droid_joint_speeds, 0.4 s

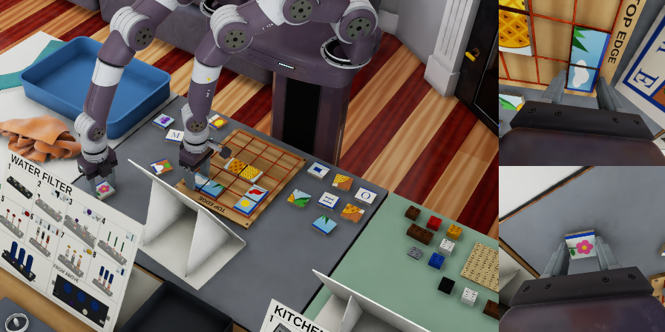R joints 12 82 21 48 0 29 -88, 517 -284 22, 0 0 -100, -97 24 0, 50. L joints -44 67 33 67 0 13 -46, 345 -82 32, 0 0 -100, 100 0 0, 57. Torso joints 810. Base. Camera 1396 747 1389, -61 -38 -70, -55 83 3

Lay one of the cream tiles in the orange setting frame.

[-0.15, -0.64, 0.39, 0.63, -0.01, -0.39, 0.99, 0.51, 0.18, -0.40, 0.26, 0.44, 0.00, -0.30, 0.29, 0.34, -0.001, 0.000, 0.000, 0.000]
